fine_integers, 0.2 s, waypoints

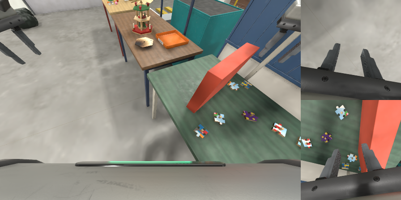R 410 -399 345, -1 0 -100, 59 81 0, 44. L 410 399 345, 0 0 -100, -93 38 0, 44. Base. Head 0 57. Camera 110 0 538, 55 0 -84, 0 -100 0
41012,-39947,34475,-9749,-29813,38,4437,40976,39905,34503,17534,-26044,-29,4418,0,0,0,7,9935

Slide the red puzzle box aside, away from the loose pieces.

41000,-39909,34492,-9751,-29811,45,4437,40964,39945,34486,17534,-26042,-24,4418,5335,11,-91,14,9931
